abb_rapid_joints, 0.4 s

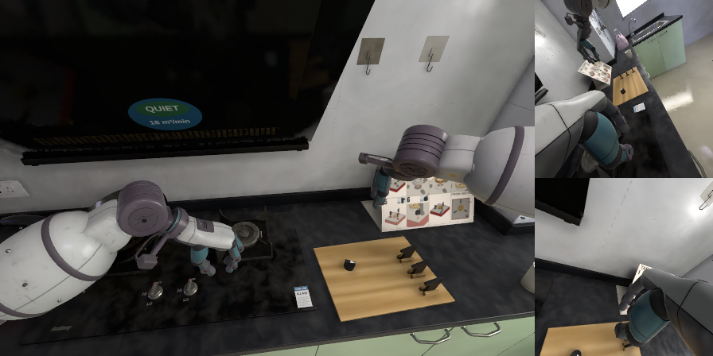R joints 103 60 -99 116 -128 75 -99, 679 -283 1095, 0 0 -100, 95 -30 0, 25, tips 21 35 153, 30 80 154, 6 80 155. L joints 37 56 -33 132 72 -72 -10, 469 150 1023, -1 0 -100, -41 91 0, 24, tips 22 -36 153, 30 -80 155, 6 -81 154. Torso joints 552. Base. Head 4 36. Camera 139 6 1547, 81 6 -59, 7 -100 0
T_ROB_R: MoveAbsJ [103.4,60.5,-99.1,116.1,-128.4,74.6,-99.3], vmax, fine, tool0;
T_ROB_R: g_MoveTo 24.6;
T_ROB_R: Set_thumb [21.2,35.2,153.1];
T_ROB_R: Set_index [30.0,80.2,154.3];
T_ROB_R: Set_middle [5.8,80.1,154.6];
T_ROB_L: MoveAbsJ [37.4,55.5,-33.4,131.9,71.8,-72.0,-10.1], vmax, fine, tool0;
T_ROB_L: g_MoveTo 24.1;
T_ROB_L: Set_thumb [21.6,-35.9,152.7];
T_ROB_L: Set_index [29.7,-80.2,154.6];
T_ROB_L: Set_middle [5.8,-80.6,154.1];
Set_torso [551.6];
Set_base [0.0,0.0,0.0];
Set_head [4.1,36.1];

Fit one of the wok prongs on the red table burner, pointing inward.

T_ROB_R: MoveAbsJ [103.4,60.3,-99.1,116.1,-128.4,74.7,-99.3], vmax, fine, tool0;
T_ROB_R: g_MoveTo 24.7;
T_ROB_R: Set_thumb [21.0,35.3,153.1];
T_ROB_R: Set_index [30.1,79.7,154.4];
T_ROB_R: Set_middle [5.8,79.5,154.7];
T_ROB_L: MoveAbsJ [37.2,55.7,-33.3,131.9,71.8,-71.8,-10.2], vmax, fine, tool0;
T_ROB_L: g_MoveTo 24.4;
T_ROB_L: Set_thumb [21.7,-35.6,152.8];
T_ROB_L: Set_index [29.6,-80.3,154.3];
T_ROB_L: Set_middle [5.9,-80.7,154.1];
Set_base [-2.3,-61.2,-7.6];
